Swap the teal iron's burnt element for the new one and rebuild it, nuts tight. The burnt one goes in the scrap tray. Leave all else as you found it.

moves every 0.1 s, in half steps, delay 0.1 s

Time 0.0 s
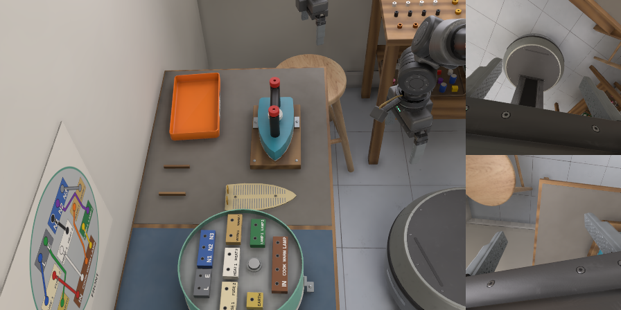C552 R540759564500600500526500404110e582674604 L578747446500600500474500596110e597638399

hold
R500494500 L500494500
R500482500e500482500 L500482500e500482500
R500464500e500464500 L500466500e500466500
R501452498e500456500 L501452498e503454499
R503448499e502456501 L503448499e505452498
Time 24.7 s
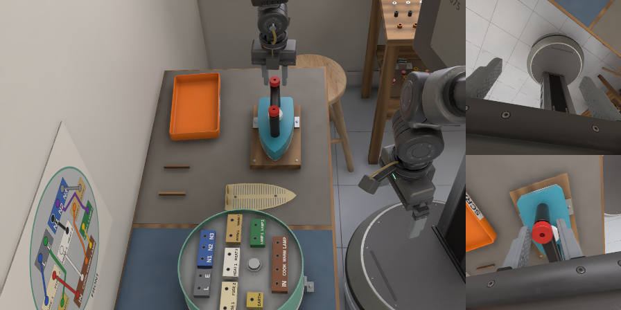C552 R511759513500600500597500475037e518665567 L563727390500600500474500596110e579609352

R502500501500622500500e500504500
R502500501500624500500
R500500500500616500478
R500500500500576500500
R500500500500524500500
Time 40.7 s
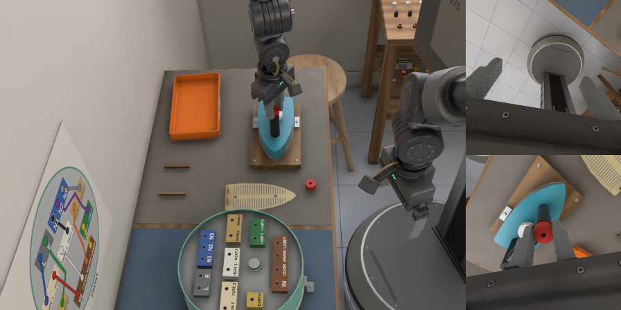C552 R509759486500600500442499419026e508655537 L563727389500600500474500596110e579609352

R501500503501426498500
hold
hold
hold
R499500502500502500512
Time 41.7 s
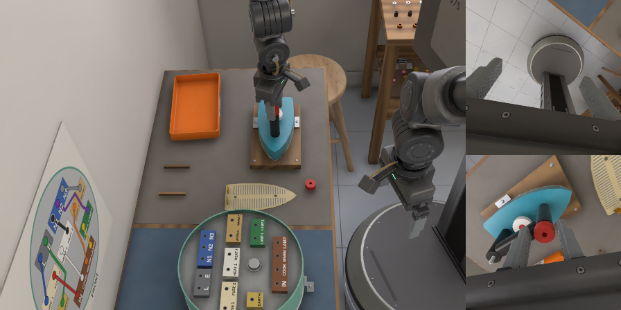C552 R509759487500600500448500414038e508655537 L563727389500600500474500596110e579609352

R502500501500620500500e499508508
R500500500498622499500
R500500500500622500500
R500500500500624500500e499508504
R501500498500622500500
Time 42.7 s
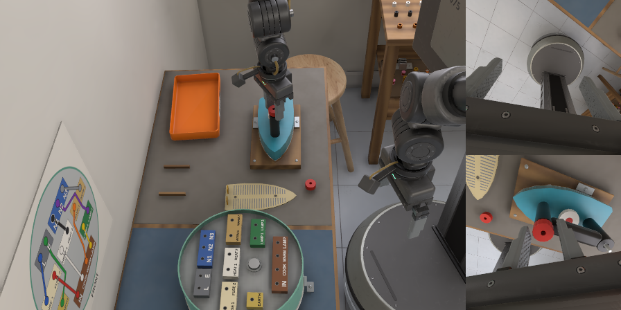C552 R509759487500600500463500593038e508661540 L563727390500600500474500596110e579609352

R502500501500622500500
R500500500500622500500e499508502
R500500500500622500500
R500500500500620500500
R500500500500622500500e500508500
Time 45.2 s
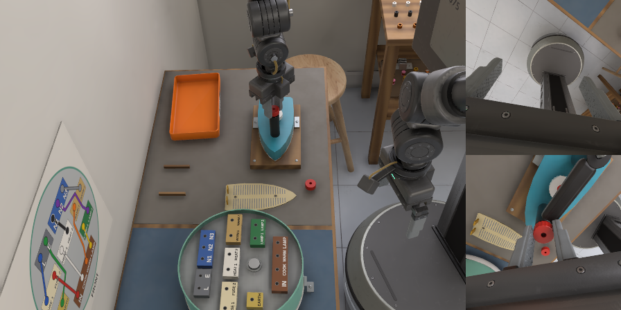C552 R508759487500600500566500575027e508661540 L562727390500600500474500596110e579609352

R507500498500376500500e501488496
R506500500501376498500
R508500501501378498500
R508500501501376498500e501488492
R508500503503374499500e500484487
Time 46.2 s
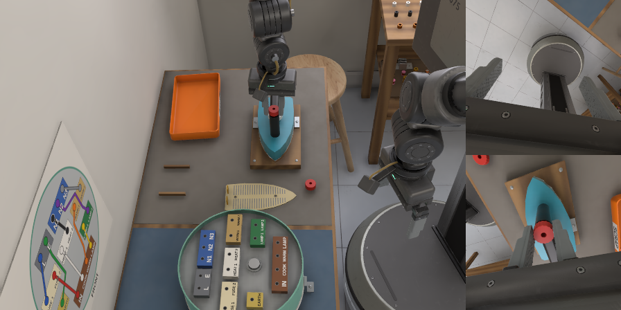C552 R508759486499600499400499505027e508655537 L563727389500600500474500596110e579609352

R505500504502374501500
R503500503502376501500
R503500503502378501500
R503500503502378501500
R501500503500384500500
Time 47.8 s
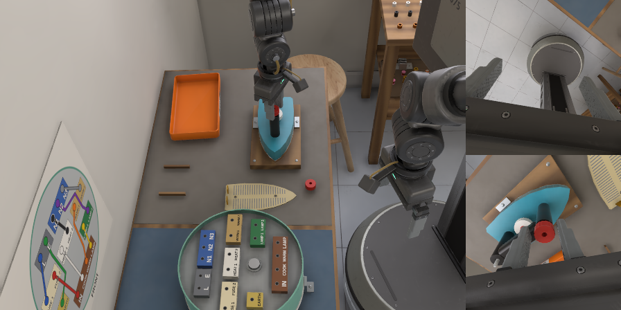C552 R509759486500600500441500419038e508655537 L563727390500600500474500596110e579609352

R499500502500622500500e499510502
R500500500500622500500
R500500500500622500500
R500500500500622500500e499508502
R500500500500622500500
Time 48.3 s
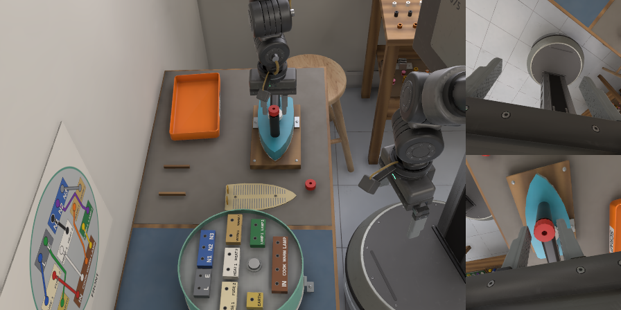C552 R509759487500600500402500518038e508658539 L563727390500600500474500596110e579609352

R500498500500622500500
R500500500500622500500e500506506
R500500500500622500500
R502500501500622500500
R502500501500622500500
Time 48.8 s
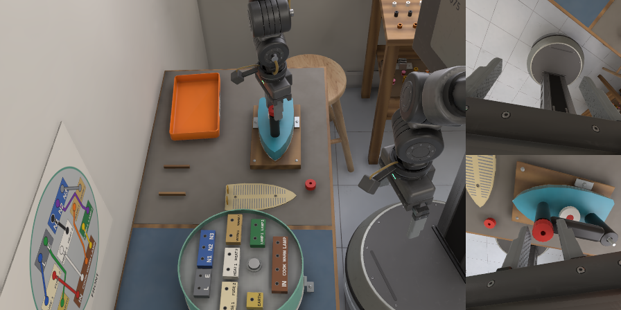C552 R509759487500600500473500596038e508660540 L563727390500600500474500596110e579609352

R500500500500624500500e499508502
R500500500500622500500
R501500498500622500500
R500500500500622500500
R500498500500622500500e501504498
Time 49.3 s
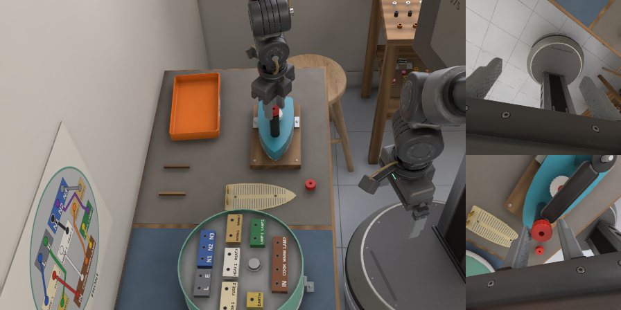C552 R509759487500600500574500567038e508664541 L563727390500600500474500596110e579609352

R500500500500624500500
R500500500500622500500
R500500500500620500500
R500500500500622500500e500488494
R500500500500622500500e500480494
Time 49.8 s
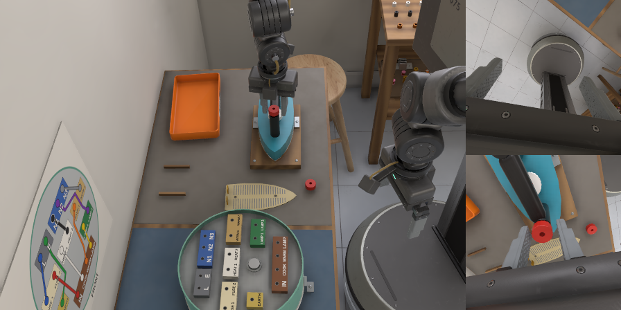C552 R509759487500600500593500463038e508666542 L563727389500600500474500596110e579609352

R500498500500616500478
R502500501500576500500
R500500500500524500500
R500500500500456500500
R500500500500406500500e501488498
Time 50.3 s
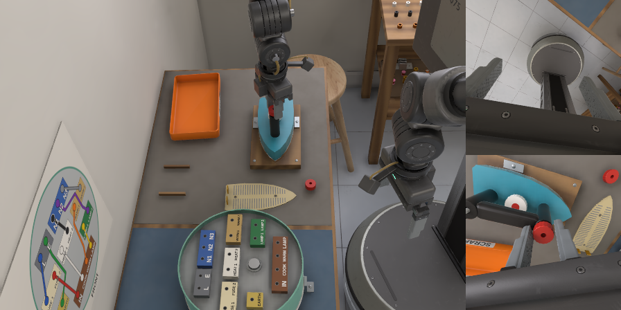C552 R509759487499600500541501409028e508665541 L563727390500600500474500596110e579609352

R501500498501382498500
R501500498501376498500
R501500498500376500500e501486498
R503500497500378500500
R503500497500376500500
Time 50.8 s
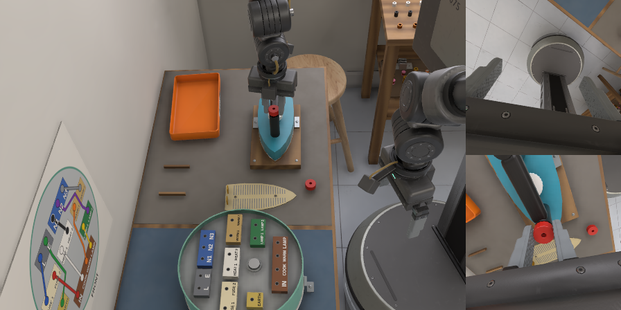C552 R508759487499600500599501484027e508662541 L562727390500600500474500596110e579609352

R505500498501378498500
R505500498501376498500e500488494
R505500498501378498500
R507500498501376498500
R507500498501376498500e500488494
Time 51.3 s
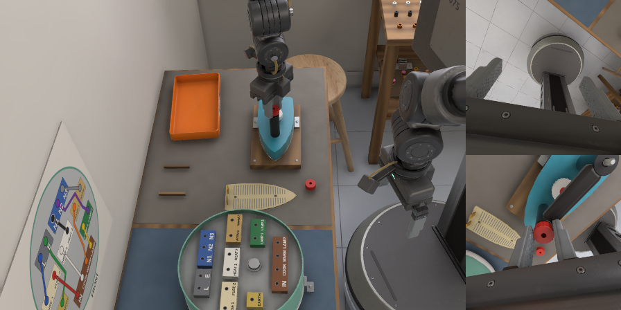C552 R508759487499600500557500582027e508659540 L562727390500600500474500596110e579609352

R509500499501376498500
R508500501503374499500
R508500501502376501500e501488492
R508500503502376501500e501486490
R508500503503376499500e501486492
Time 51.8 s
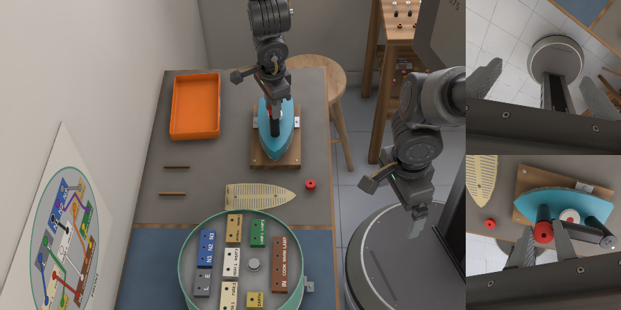C552 R508759486499600499451500587027e508657538 L562727389500600500474500596110e579609352

R507500504503378499500e501488492
R507500504503378499500e501488492
R505500504502376501500e499502496
R504500506502378501500e499510504
R504500506502376501500
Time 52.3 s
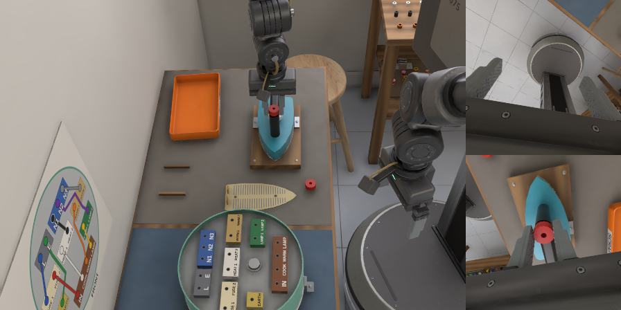C552 R508759486500600499400500493027e508654537 L562727389500600500474500596110e579609352

R502500505502376501500
R502500505502376501500
R501500504502378501500
R501500503502384501500e501486492
R501500503502428501500
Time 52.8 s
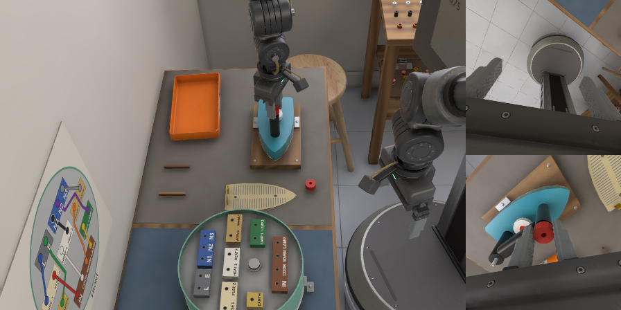C552 R509759486500600500463500407027e508654537 L563727389500600500474500596110e579609352

R499500502500472500500
hold
hold
R499500502500502500510
R499500502502512501500
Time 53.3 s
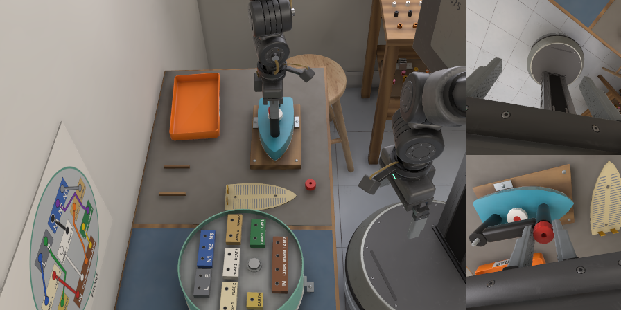C552 R509759486500600500495500400027e509653536 L563727389500600500474500596110e579609352

R500500500500552500500
R501500498499596502500e499506504
R500500500499618502500
R500498500500622500500
R502500501500624500500e499508502
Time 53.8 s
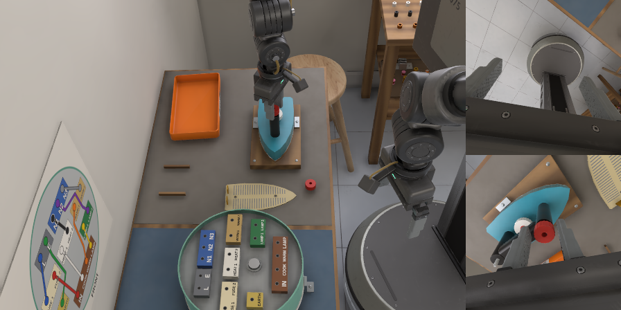C552 R509759486499600500441500419037e508654537 L563727390500600500474500596110e579609352

R500500500500622500500
R500500500500622500500
R500500500500622500500
R500500500500622500500e499506502
R500500500500622500500
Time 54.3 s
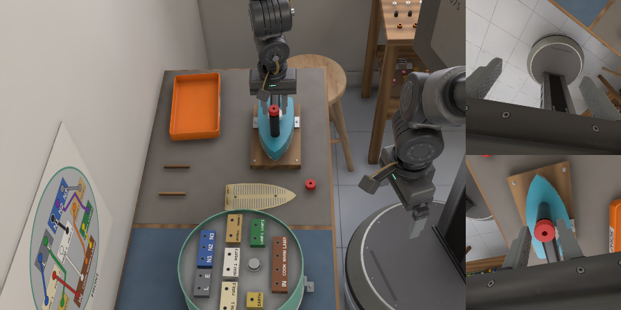C552 R509759487500600500402500518037e508658539 L563727389500600500474500596110e579609352

R501498498500624500500
R502500501500622500500
R499500502500624500500e500508506
R500500500500622500500
R500500500500622500500
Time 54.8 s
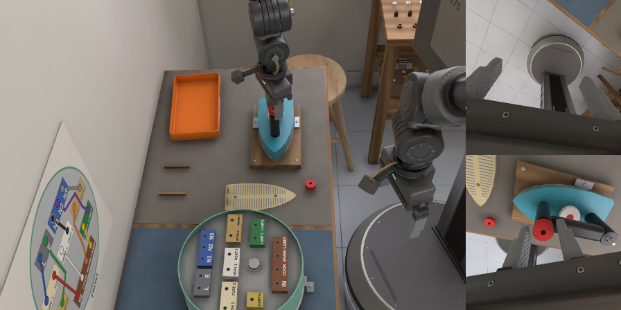C552 R509759487500600500473500596037e508660540 L563727389500600500474500596110e579609352

R502500501500622500500
R500500500500622500500e500506500
R500500500500622500500
R500500500500622500500
R500500500500622500500
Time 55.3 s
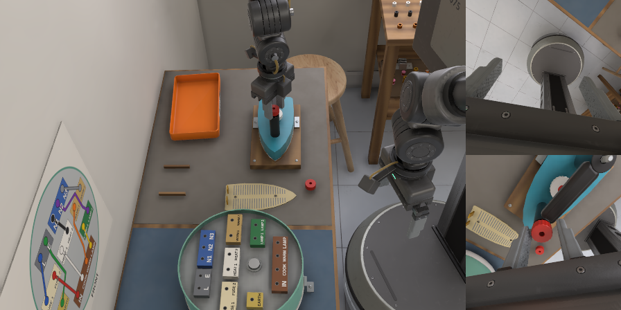C552 R509759487500600500575500567037e508662541 L563727390500600500474500596110e579609352

R500500500500622500500e499506502
R500500500500622500500
R501500498500622500500
R500500500500622500500e500508500
R500500500500622500500
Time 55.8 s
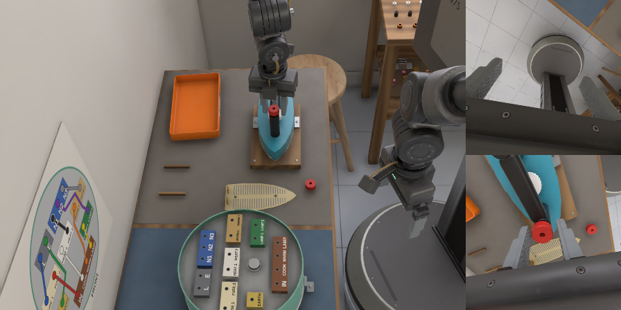C552 R509759486500600500593500463037e508665542 L563727390500600500474500596110e579609352

R502498501500614500478
R502498501500574500500e499498502
R500500500500522500500e500482494
R501500498500458500500e500474494
R500500500500406500500
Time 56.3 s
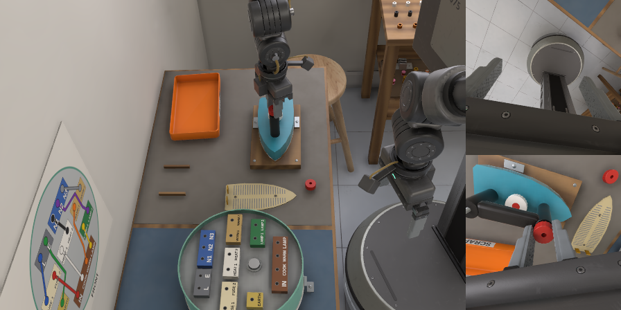C552 R509758487499600500541500409026e508665542 L563727390500600500474500596110e579609352

R501500498501380498500e500488494
R501500498501374498500
R501500498500374500500
R503500497500376500500
R503500497501374498500
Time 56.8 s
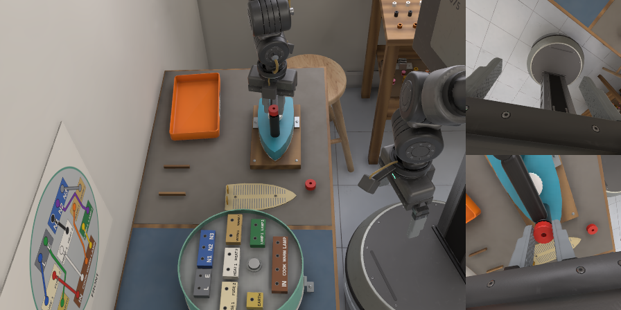C552 R508758487499600500599501484025e508662541 L563727390500600500474500596110e579609352

R505500498500374500500
R505500498500374500500e501488492
R505500498502374501500
R507500498502374501500
R507500498501376498500
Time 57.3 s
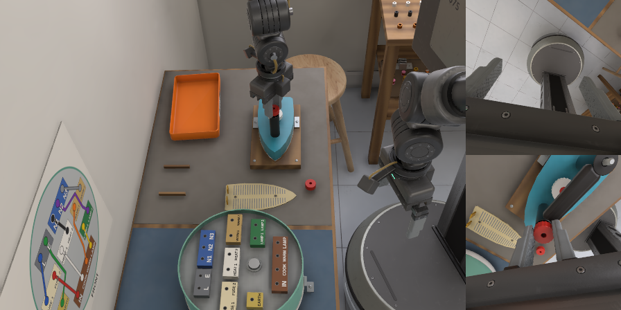C552 R508758487499600500557501582025e508660540 L562727390500600500474500596110e579609352

R509500499501374498500e501488492
R508500501502374501500e501484492
R508500501503376499500e499488489
R508500503503376499500e500488494
R508500503503374499500e500488494
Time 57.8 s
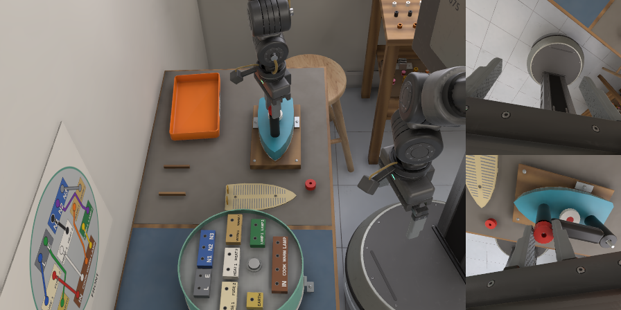C552 R508758486499600499452500588025e508657539 L562727389500600500474500596110e579609352

R507500504502376501500e501490492
R507500504502376501500e501490492
R505500504502374501500e501490492
R504500506502376501500
R504500506502376501500
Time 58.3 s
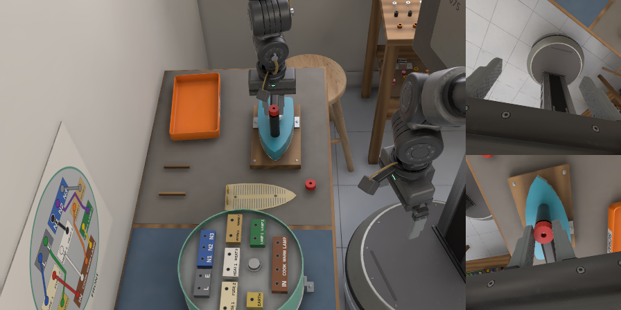C552 R508758486500600499400500493025e508655537 L563727389500600500474500596110e579609352

R502500505502374501500
R502500505501376503500
R501500504501376503500
R501500504500386500500
R501500503500424500500
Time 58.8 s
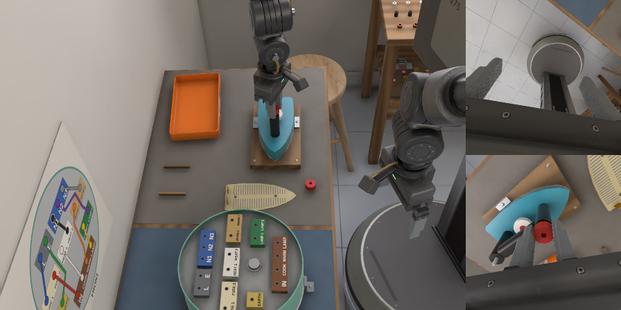C552 R509758486500600500462500407025e509653536 L563727389500600500474500596110e579609352

hold
hold
hold
R499500502500502500512
R499500502500510500500
R499500502500550500500
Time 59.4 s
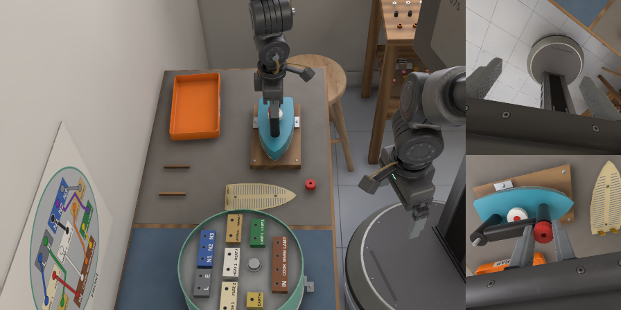C552 R509758486500600500494500400025e509653536 L563727389500600500474500596110e579609352

R500500500500590500500e499504502
R501500498500610500500
R501500498500614500500
R500500500500616500500
R500500500500616500500e499506502
